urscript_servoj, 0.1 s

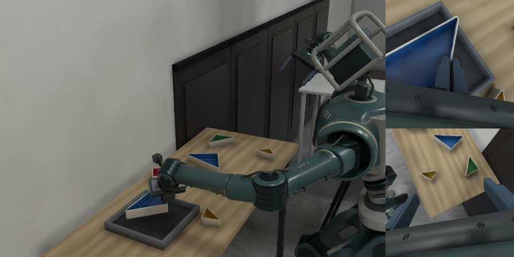R joints 11 71 51 116 -64 107 -40, 315 -380 322, 51 54 -67, 86 -36 36, 110. L joints 88 64 -92 76 -62 58 -49, 581 354 88, 39 -49 -78, -78 -62 0, 3. Torso joints 302. Base. Camera -2 1430 841, 37 -84 -39, -92 -39 -3
servoj([0.1838, 1.2312, 0.8815, 2.0204, -1.1100, 1.8640, -0.6980]) # right
rq_move(0) # right
servoj([1.5283, 1.1212, -1.5975, 1.3299, -1.0768, 1.0037, -0.8570]) # left
rq_move(247) # left
set_torso([0.302])
set_base([0.000, 0.000, 0.0000])

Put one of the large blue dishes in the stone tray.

servoj([0.1825, 1.2314, 0.8783, 2.0183, -1.1118, 1.8621, -0.7008]) # right
servoj([1.5145, 1.0483, -1.5855, 1.2301, -1.0640, 1.0087, -0.8899]) # left
rq_move(255) # left
